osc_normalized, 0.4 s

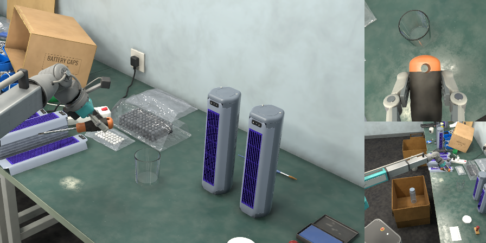R 867 -393 236, 25 -58 -77, -96 -28 -10, 31. Camera -524 -591 990, 88 -1 -47, 1 -100 4

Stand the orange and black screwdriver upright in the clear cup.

[0.001, -0.001, 0.239, 0.000, 0.000, 0.000, 1.00]
